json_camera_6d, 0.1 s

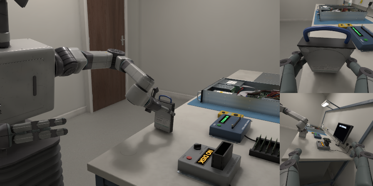R -213 85 608, 83 -9 55, 54 -15 -83, 126, tips 0 -75 146, 12 74 147, -12 74 147. L 118 89 1258, 57 33 75, 73 21 -65, 95, tips 0 55 146, 12 -57 147, -12 -57 147. Camera 1358, 0 -96 -29
{"right": {"position": [-0.213, 0.085, 0.608], "rotation": [-0.158, -0.984, 0.077, 0.537, -0.151, -0.830], "gripper": 0.126, "thumb": [0.000, -0.075, 0.146], "index": [0.012, 0.074, 0.147], "middle": [-0.012, 0.074, 0.147]}, "left": {"position": [0.118, 0.089, 1.258], "rotation": [0.375, -0.919, 0.124, 0.729, 0.209, -0.652], "gripper": 0.095, "thumb": [0.000, 0.055, 0.146], "index": [0.012, -0.057, 0.147], "middle": [-0.012, -0.057, 0.147]}}

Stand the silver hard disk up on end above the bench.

{"right": {"position": [-0.214, 0.084, 0.608], "rotation": [-0.161, -0.984, 0.077, 0.536, -0.153, -0.830], "gripper": 0.126, "thumb": [0.000, -0.075, 0.146], "index": [0.012, 0.074, 0.147], "middle": [-0.012, 0.074, 0.147]}, "left": {"position": [0.119, 0.092, 1.259], "rotation": [0.331, -0.937, 0.110, 0.770, 0.201, -0.606], "gripper": 0.080, "thumb": [0.000, 0.014, 0.141], "index": [0.012, -0.023, 0.145], "middle": [-0.012, -0.023, 0.145]}}
